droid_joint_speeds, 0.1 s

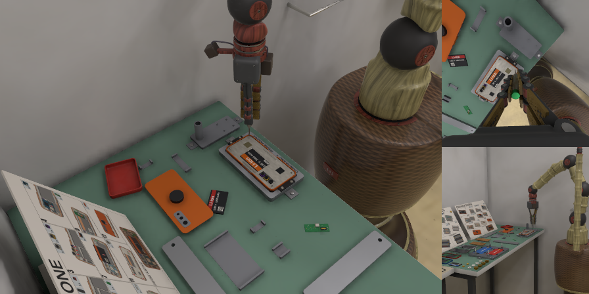R joints 9 -10 28 109 0 53 -146, 450 -66 947, -1 1 -100, -69 -73 0, 10. Torso joints 94. Base. Camera 843 512 1567, -33 -61 -72, -86 51 -4

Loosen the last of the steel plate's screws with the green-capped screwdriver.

[0.02, 0.05, -0.01, -0.04, 0.00, 0.05, 2.12, 1.00, 0.000, 0.000, 0.000, 0.00]
